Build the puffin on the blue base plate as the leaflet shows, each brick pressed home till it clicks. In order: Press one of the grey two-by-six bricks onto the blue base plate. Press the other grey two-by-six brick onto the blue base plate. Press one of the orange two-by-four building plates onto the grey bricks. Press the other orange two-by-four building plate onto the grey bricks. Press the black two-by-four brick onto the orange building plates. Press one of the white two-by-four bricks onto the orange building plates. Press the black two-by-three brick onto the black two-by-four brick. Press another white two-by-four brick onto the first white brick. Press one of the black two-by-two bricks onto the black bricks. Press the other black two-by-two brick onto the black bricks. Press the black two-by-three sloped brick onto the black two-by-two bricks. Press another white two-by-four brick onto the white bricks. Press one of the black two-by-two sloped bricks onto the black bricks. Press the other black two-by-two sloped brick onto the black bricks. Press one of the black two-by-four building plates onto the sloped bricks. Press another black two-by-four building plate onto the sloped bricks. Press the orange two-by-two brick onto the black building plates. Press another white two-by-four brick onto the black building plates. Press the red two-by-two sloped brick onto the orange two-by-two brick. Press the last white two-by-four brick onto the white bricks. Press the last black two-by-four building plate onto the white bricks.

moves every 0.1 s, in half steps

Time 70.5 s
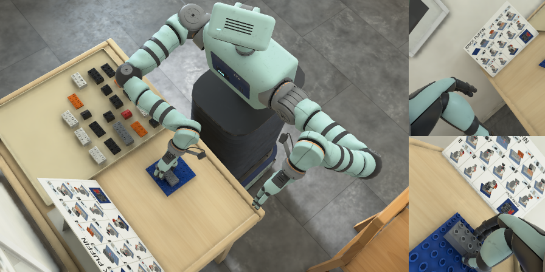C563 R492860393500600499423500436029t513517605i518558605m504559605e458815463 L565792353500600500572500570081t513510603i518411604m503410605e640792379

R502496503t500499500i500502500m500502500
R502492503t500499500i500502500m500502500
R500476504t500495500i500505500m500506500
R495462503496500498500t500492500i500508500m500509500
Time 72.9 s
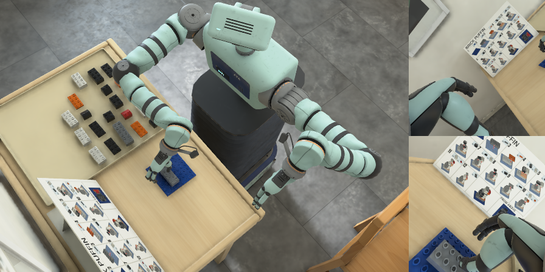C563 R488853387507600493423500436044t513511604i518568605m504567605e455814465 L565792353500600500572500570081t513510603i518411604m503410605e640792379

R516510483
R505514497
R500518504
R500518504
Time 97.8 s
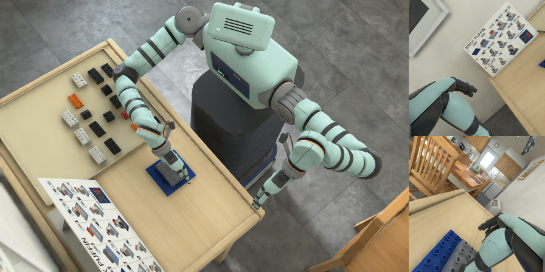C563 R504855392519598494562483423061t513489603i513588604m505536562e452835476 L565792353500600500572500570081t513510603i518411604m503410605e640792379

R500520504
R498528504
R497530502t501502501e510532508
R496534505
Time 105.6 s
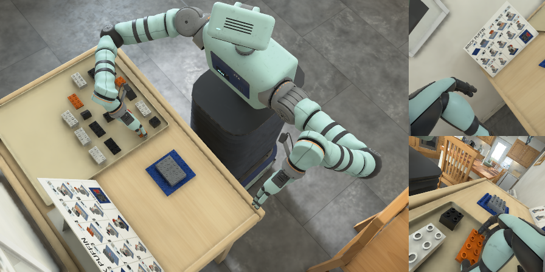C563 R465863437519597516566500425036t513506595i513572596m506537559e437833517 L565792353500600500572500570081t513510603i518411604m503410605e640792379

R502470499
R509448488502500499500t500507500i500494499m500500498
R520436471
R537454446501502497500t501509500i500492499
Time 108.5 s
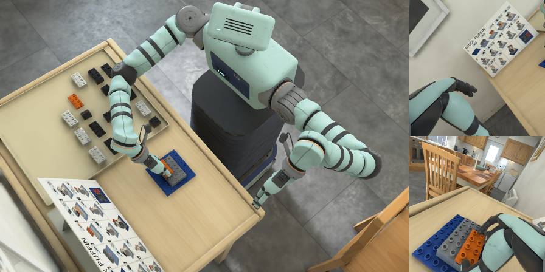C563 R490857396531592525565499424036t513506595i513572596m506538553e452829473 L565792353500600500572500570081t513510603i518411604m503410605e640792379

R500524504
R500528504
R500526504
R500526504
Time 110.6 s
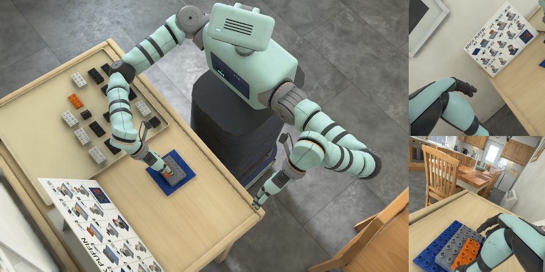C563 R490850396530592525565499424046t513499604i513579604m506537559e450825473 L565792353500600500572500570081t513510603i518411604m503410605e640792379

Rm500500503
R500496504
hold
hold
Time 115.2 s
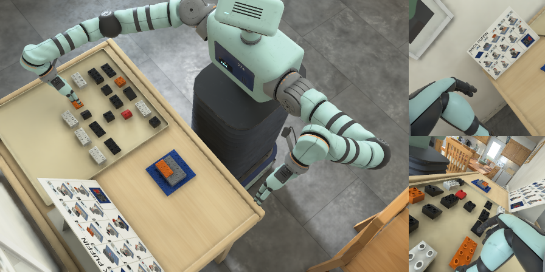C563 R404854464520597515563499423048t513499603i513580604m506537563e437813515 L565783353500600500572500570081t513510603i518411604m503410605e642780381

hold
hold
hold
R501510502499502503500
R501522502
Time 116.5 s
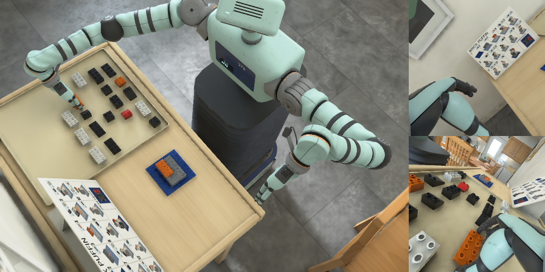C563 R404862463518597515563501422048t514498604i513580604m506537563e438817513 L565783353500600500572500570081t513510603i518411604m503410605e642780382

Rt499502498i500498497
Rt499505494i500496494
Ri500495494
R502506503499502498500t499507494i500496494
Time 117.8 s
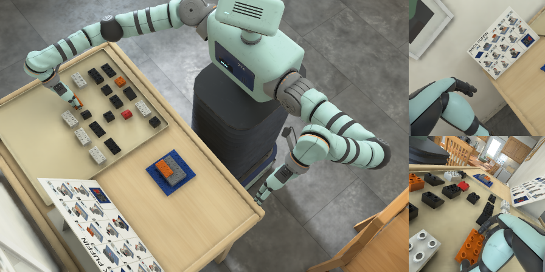C563 R404863464519597515562500422036t514506595i513572596m506537559e438817514 L565783353500600500572500570081t513510603i518411604m503410605e642780381

R504472502t499507499i500493499m500500498
R515452493
R532442483t500509499i500492498
R555454468
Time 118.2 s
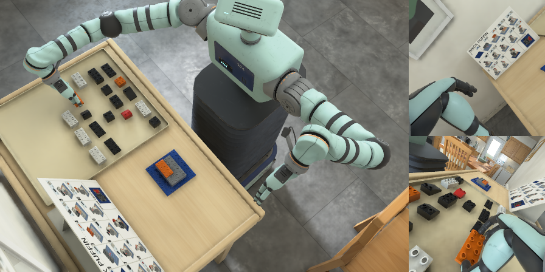C563 R407855462518597515562501422036t513506595i513572595m506537557e437814518 L565783353500600500572500570081t513510603i518411604m503410605e642780381

R573472455501500497500t501510499i501490498m500500498
R582484447
R586492445t501512499i502488498
R586494445
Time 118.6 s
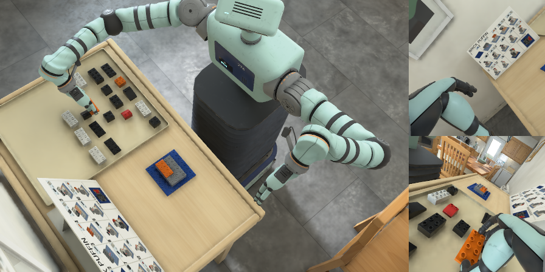C563 R424851450519597516562501422036t513506595i513572595m506537555e438817520 L565783353500600500572500570081t513510603i518411604m503410605e642780381

R586494445501500497500t500513499i501487498m500500499
R586496445t500514498i501486497m500500498
R586496445
R584494446499498498500t501515498i502485497
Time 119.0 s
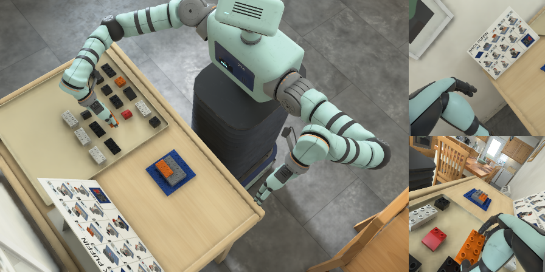C563 R443850438520597517562501422036t513506595i513572595m506537554e439820515 L565783353500600500572500570081t513510603i518411604m503410605e642780381

R584492446
R584494446501500497500
R584494446
R584494446
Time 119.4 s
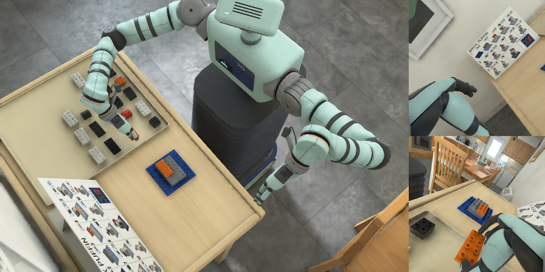C563 R462849425520596518563501422036t514506595i513572595m506537554e441822505 L565783353500600500572500570081t513510603i518411604m503410605e642780381

R584494446499500498500
R584494446
R582494447499500498500
R580494451499500498500
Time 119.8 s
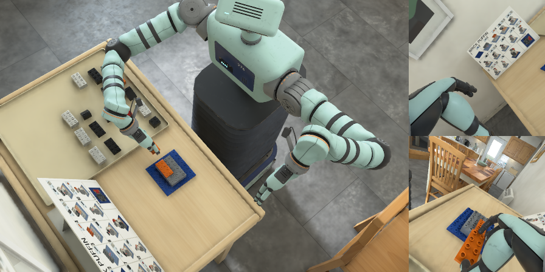C563 R480849413521596519563501423036t514506595i513572595m506537554e446822492 L565783353500600500572500570081t513510603i518411604m503410605e642780381

R577498453499500498500
R565506460e535514450
R549514469
R531518481
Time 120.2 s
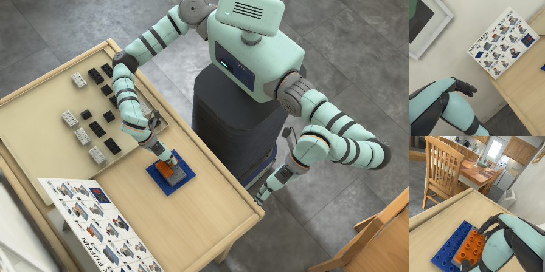C563 R495851403522596519564501423036t514506595i513572595m506537554e453824481 L565783353500600500572500570081t513510603i518411604m503410605e642780382

R513518494
R503510501
hold
hold
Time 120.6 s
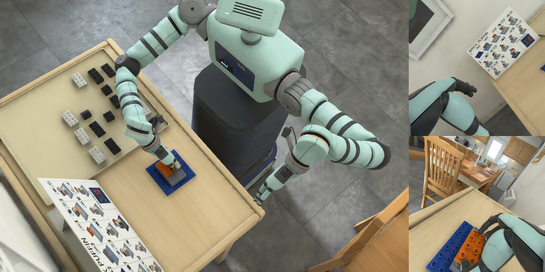C563 R496853402522596519563500423036t514506595i513572595m506537554e455826480 L565783353500600500572500570081t513510603i518411604m503410605e642780382

hold
hold
R500498504
R499498506
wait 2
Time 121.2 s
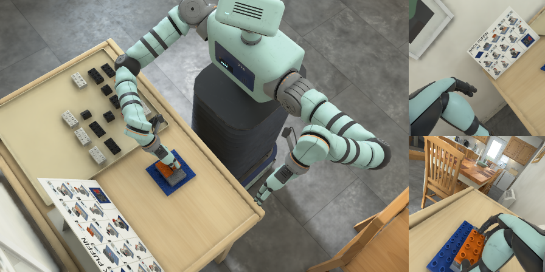C563 R496853402522596518563500423036t514506595i513572595m506537554e454826480 L565783353500600500572500570081t513510603i518411604m503410605e642780382

hold
R498502501503498493500
R498508501506496487500
R500510500
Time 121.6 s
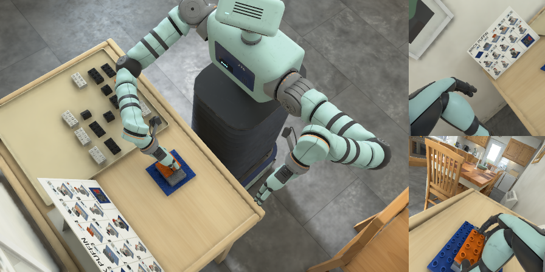C563 R496855402527594522565499424036t514506595i513572595m506537554e455827480 L565783353500600500572500570081t513510603i518411604m503410605e642780382

R498508501
R499502503500500500500
R499498503
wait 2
R501498502
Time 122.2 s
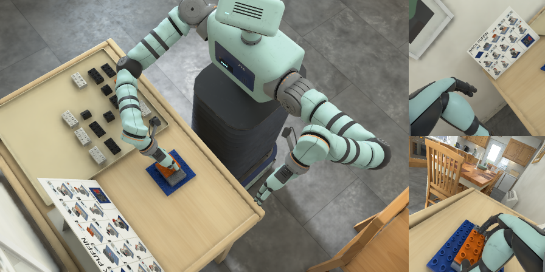C563 R496856402527594522565499424036t514506595i513572595m506537554e456828479 L565783353500600500572500570081t513510603i518411604m503410605e642780382

R501502502
R501504502
R499504503
R499500503501500502500
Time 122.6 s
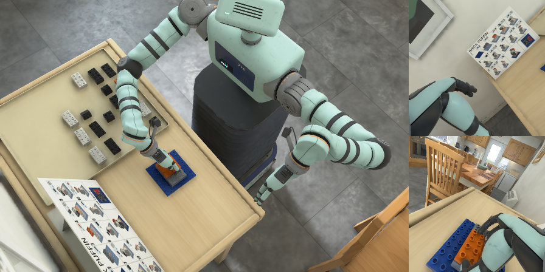C563 R496857401527594522565499424036t514506595i513572595m506537554e456828479 L565783353500600500572500570081t513510603i518411604m503410605e642780382

R500500504
R500500504500500500500
hold
hold
R499506503
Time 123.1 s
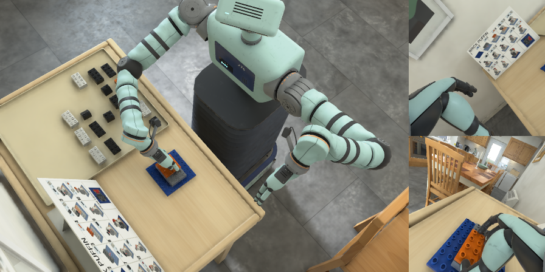C563 R496857401527594522565500424036t514506595i513572595m506537554e456828479 L565783353500600500572500570081t513510603i518411604m503410605e642780382

R499512503
R500518504
R500524504
R500528504
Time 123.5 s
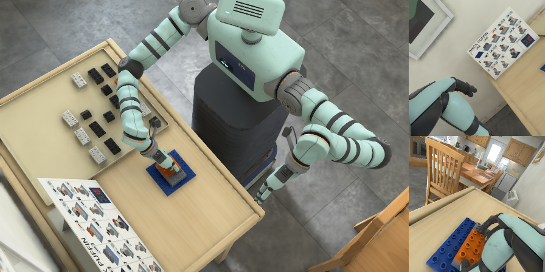C563 R496858401527594522565499424037t515505594i514572594m506537554e457829479 L565783353500600500572500570081t513510603i518411604m503410605e642780382

R500528504
hold
hold
R500518504
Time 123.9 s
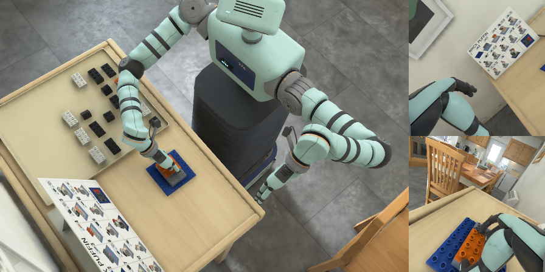C563 R496859401527594522565499424037t516505593i514572594m506537554e457829479 L565783354500600500572500570081t513510603i518411604m503410605e642780382

R500510504
R500504504
R500500504
R499500506
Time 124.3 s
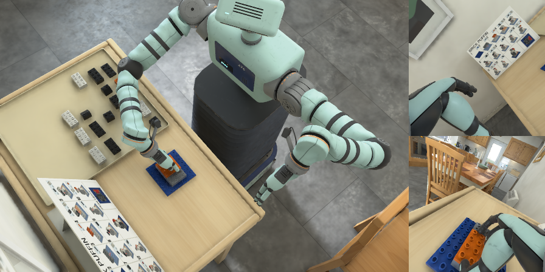C563 R496858401527594522565500424037t515505594i514572595m506537554e457828479 L565783353500600500572500570081t513510603i518411604m503410605e642780381

R499500506
R500500504
hold
Rt500512499i501489498m500501499
Rt500504500i500496500m500500499
R499498503t500499501i500500501m500499500
R499496503t500498502i500501502m500499501
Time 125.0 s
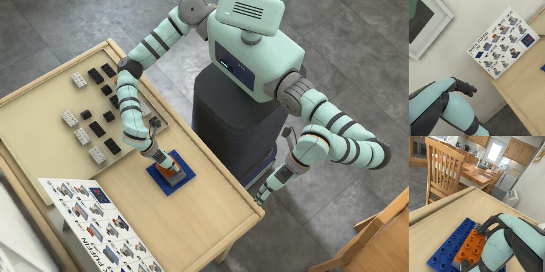C563 R496858401527594522565500424037t515505595i513572595m506537553e456828479 L565783353500600500572500570081t513510603i518411604m503410605e642780381

R499492503t499498503i500503503
R500482504t500497504i500504504
R500474504t501496505i500506507m500500502
R501468502t500496505i500505506m500500505
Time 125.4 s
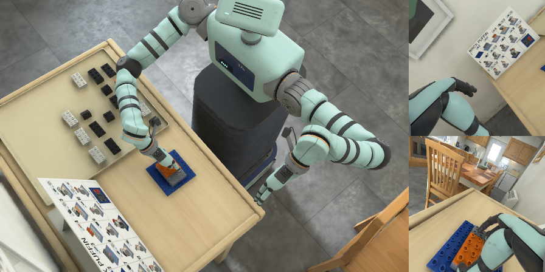C563 R496854401527594522565500424044t515501600i513579602m506536555e456827479 L565783353500600500572500570081t513510603i518411604m503410605e642780382

R501466502m500500505
R499472503t499499502m500500505
R499480503t499499501m500500504
R500488504t499499501
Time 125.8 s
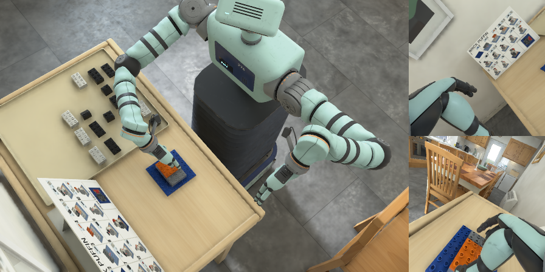C563 R496849401527594522565500424047t514499603i513580604m506536561e455823478 L565783353500600500572500570081t513510603i518411604m503410605e642780382

Ri499500500
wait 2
Ri500501500m499500501
Rt500498500i502503501m499501510
Rt500495500i503505501m498510528
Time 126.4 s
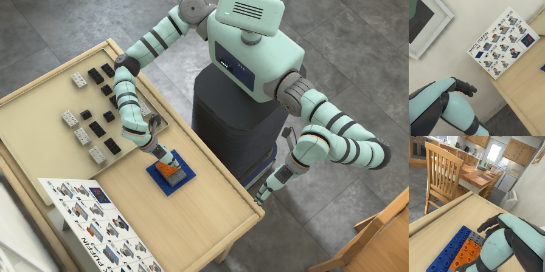C563 R496849401527594522565500424049t513498604i513582604m505536564e454823478 L565783353500600500572500570081t513510603i518411604m503410605e642780382

Rt500492499i504506500m498533539
Rt500493499i504505499m499550531
Rm500537515
Rm501522502
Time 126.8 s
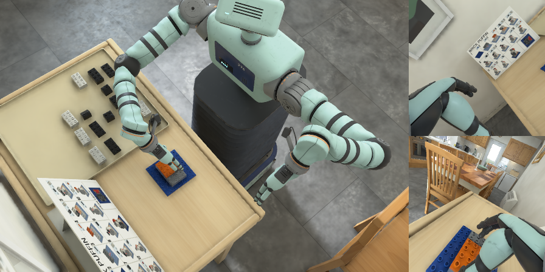C563 R496849401527594522565500424081t513490603i518588604m503579605e454823478 L565783353500600500572500570081t513510603i518411604m503410605e642780382

Rm500510500
Rm500507500
Rt500504501i500499501m499500500
R494498509t500503501i500498501m500498500
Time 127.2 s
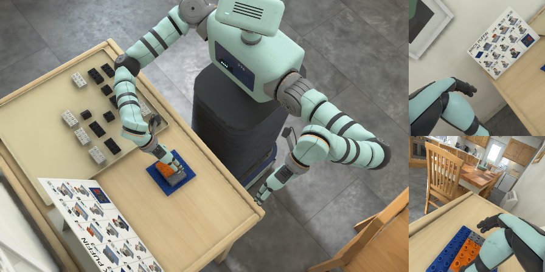C563 R496849401527594522565500424081t513490603i518589604m503588605e454823478 L565783353500600500572500570081t513510603i518411604m503410605e642780382

R485496521498500501500
R470496540497500502500i500498501
R455496556498500504500
R443496568496500505500
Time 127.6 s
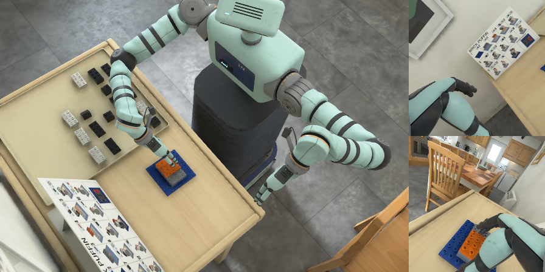C563 R490849409525595520565500424081t513492604i518587605m503587605e449824486 L565783353500600500572500570081t513510603i518411604m503410605e642780381

R439496576496500505500
R438496578496498505500
R436496579497498507500
R436494579497500507500
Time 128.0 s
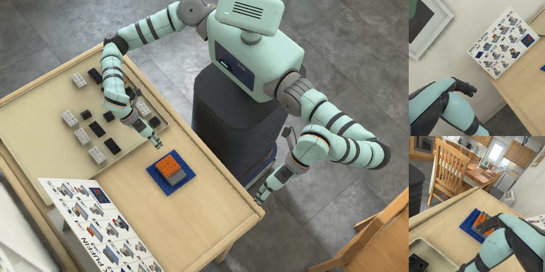C563 R476849425520597516565499424081t513492604i518587605m504586605e442824505 L565783353500600500572500570081t513510603i518411604m503410605e642780381

R436496579494500506500e486498579
R436496579494498506500e490498579
R436496579495498508500e494492577
R435496578495500508500
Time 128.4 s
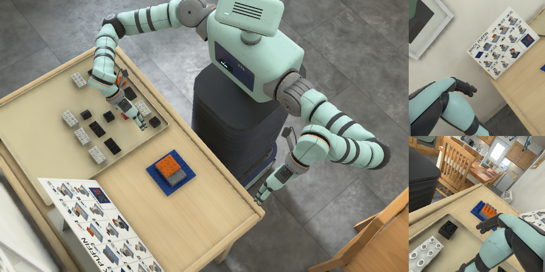C563 R461848442515598512565499424081t513492604i518586605m504586605e440823524 L565783353500600500572500570081t513510603i518411604m503410605e642780381

R435496578495500508500
R436496579495498508500
R436496579495498508500
R436496579497500507500
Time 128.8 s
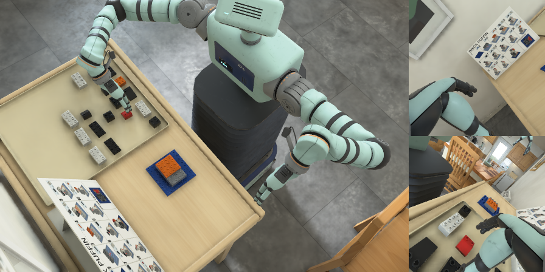C563 R447848459509599507566499425081t513492604i518586605m504586605e441819541 L565783353500600500572500570081t513510603i518411604m503410605e642780381

R437496577497500507500
R437496577495498508500
R436498579495500508500
R437496577496500505500e516484542
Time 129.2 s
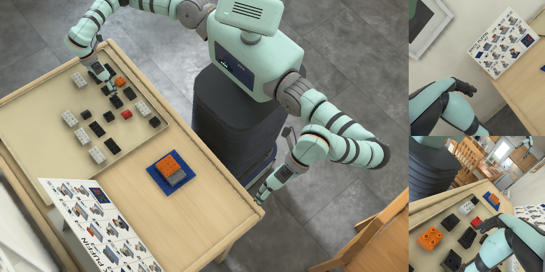C563 R432848476504600503566500425081t513492604i518586605m504586605e445813555 L565783353500600500572500570081t513510603i518411604m503410605e642780381

R439496576496500505500e516490533
R447506566497500507500
R460518549
R475524532499500503500
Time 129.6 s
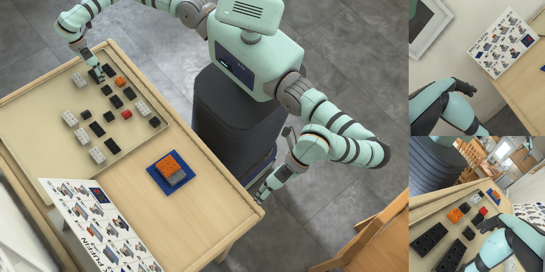C563 R420850490501600500566499425081t513492604i518586605m504586605e448812561 L565783353500600500572500570081t513510603i518411604m503410605e642780381

R490524514
R499516506
R501504502
R503498501
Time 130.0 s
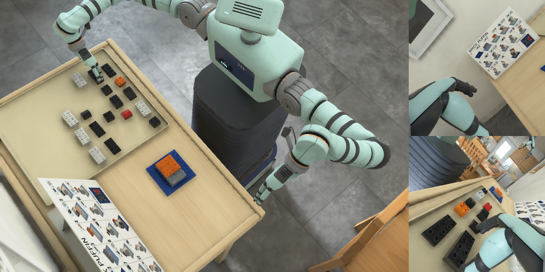C563 R419854491500600500566500425081t513492604i518586605m504586605e449814562 L565783353500600500572500570081t513510603i518411604m503410605e642780381

hold
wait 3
R502496499
hold
hold
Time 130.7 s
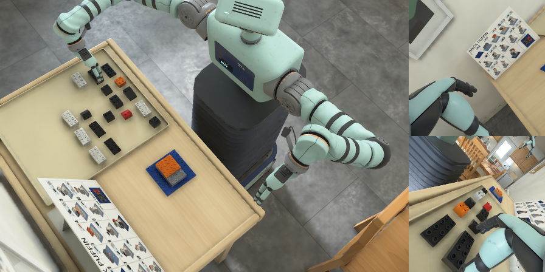C563 R419854491500600500566500425081t513492604i518586605m504586605e448814561 L565783353500600500572500570081t513510603i518411604m503410605e642780381

R503500501t500501500
R504510502t500507501i500496500m500495500
R502520503
R501524502t500506500i500496500m500495500
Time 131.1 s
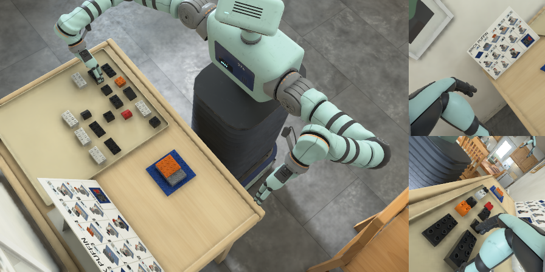C563 R419856491500600500566500425073t513497605i518583606m504583605e449816561 L565783353500600500572500570081t513510603i518411604m503410605e642780381

R503524501t500504500i500496500m500495500
R503516501t500504500i500495500m500495500
R501506502t500505500m500495500
Ri500496500m500495500
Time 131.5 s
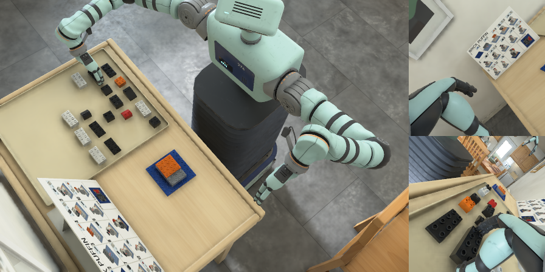C563 R419860491500600500566500425063t513502605i518578605m504577605e449818561 L565783353500600500572500570081t513510603i518411604m503410605e642780381

R503498501t500501500i500495500m500495500
Ri500499500m500499500
Rt500508500i500497500m500499500
Rt500516500i500494501m500497500
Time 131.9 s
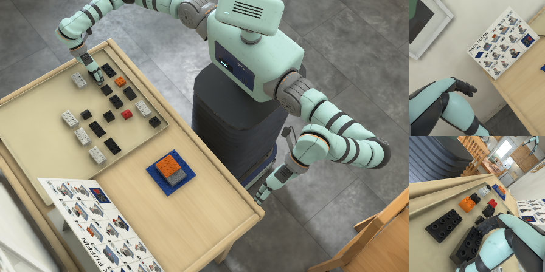C563 R419861491500600500566500425061t513502604i518576605m504576605e449818561 L565783353500600500572500570081t513510603i518411604m503410605e642780381

Rt500519499i500491500m500495499
R501494502i500490500
R501480502i500489500m500493499
R505464497500502500500t501517499
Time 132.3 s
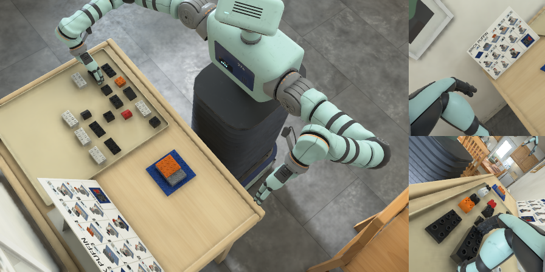C563 R419859491500600500566500425059t513505605i518576605m504576605e449817561 L565783353500600500572500570081t513510603i518411604m503410605e642780381

R521450480500510500500m500493500
R537446458500520500500
R553460437500528500500
R563480423500532500500
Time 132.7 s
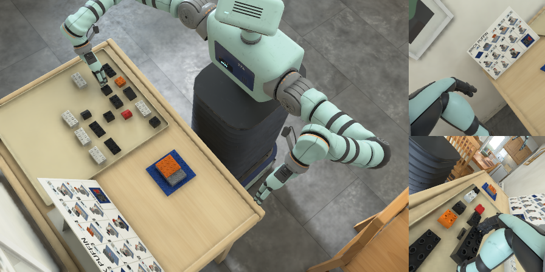C563 R426850482500600501555501416059t513505605i518576605m504576605e448813562 L565783353500600500572500570081t513510603i518411604m503410605e642780381

R565490420497534499500
R566494421497538499500
R565494422497538499500e486516466
R563494423497538499500e483520457
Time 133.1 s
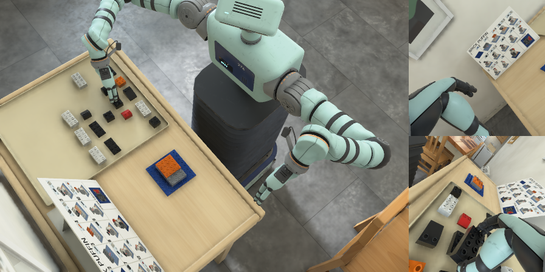C563 R440849465500600501530501405059t513505605i518576605m504576605e446814556 L565783353500600500572500570081t513510603i518411604m503410605e642780382

R562494426497538499500e480518449
R562494429497538499500e480520437
R561494427497538499500e480522425
R559494428498538501500e481522413
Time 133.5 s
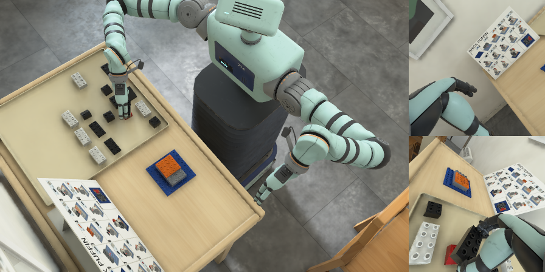C563 R454848448500600501501501400059t513505605i518576605m504576605e441818542 L565783353500600500572500570081t513510603i518411604m503410605e642780381

R560492430498538501500e486520401
R560492430498538501500e492516392
R559494428498538501500
R559494428498538501500
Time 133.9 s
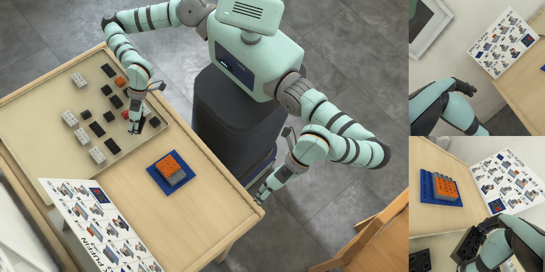C563 R467847432500600501472501404059t513505605i518576605m504576605e439821518 L565783353500600500572500570081t513510603i518411604m503410605e642780381

R561494427498538501500
R562494426497536499500
R564494425497536499500
R566494424498538501500
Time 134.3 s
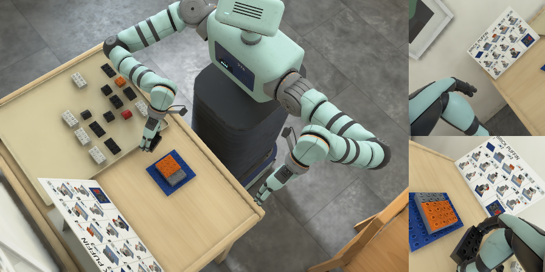C563 R480847415500600500446500416059t513505605i518576605m504576605e445818491 L565783353500600500572500570081t513510603i518411604m503410605e642780381

R568494423498536501500e564480383
R564496425498532501500
R554504436499526498500
R542512450499520498500t502517499i499489500
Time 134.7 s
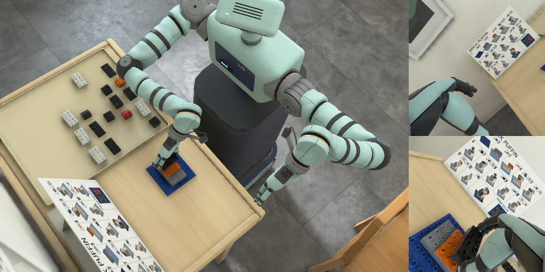C563 R494847398499600500427500432059t513505605i518576605m504576605e460813468 L565783353500600500572500570081t513510603i518411604m503410605e642780381

R527518471497512499500
R513520490
R503512501
R499504503
